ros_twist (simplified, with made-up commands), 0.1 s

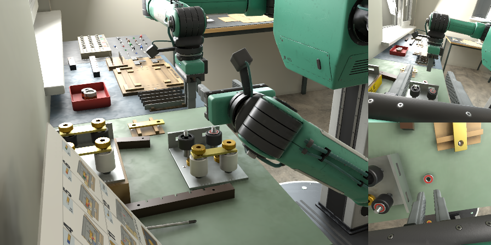R 507 28 97, 0 0 -100, -11 -99 0, 15. L 554 299 232, -10 -99 -5, -100 10 1, 58. Base. Camera 879 964 504, -32 -85 -42, -93 37 -3

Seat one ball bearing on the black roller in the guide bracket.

right_twist: {linear: {x: 0.009, y: 0.006, z: 0.016}, angular: {x: 0.00, y: 0.00, z: 0.00}}
right_gripper: {position: 0.036}
left_twist: {linear: {x: 0.000, y: 0.000, z: 0.000}, angular: {x: 0.00, y: 0.00, z: 0.00}}
left_gripper: {position: 0.058}
cmd_vel: {linear: {x: 0.000, y: 0.000}, angular: {z: 0.00}}
